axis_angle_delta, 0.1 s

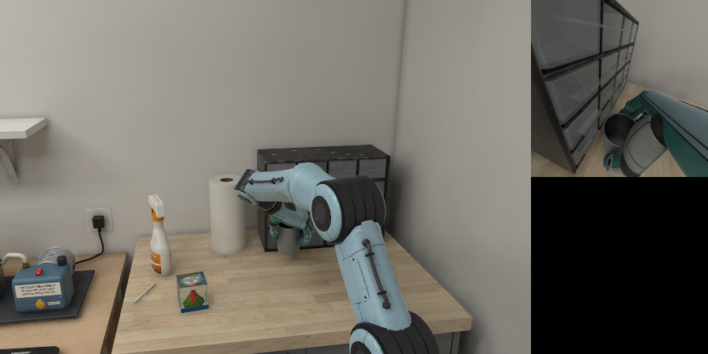R 947 36 88, 42 -1 -91, 5 -100 4, 58, tips 18 17 148, 25 93 149, 5 93 149, -15 87 145, -33 89 130. Camera -328 314 671, 94 -15 -30, -16 -99 0

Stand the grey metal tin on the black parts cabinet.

position: -1.7 -0.3 5.8; rotation: 0.01 -0.01 1.00 1.3; gripper: 4.4; thumb: 0.1 1.5 -0.2; index: 0.0 -0.9 -0.1; middle: 0.0 -0.6 -0.1; ring: 0.0 0.0 0.0; little: 0.0 0.0 0.0
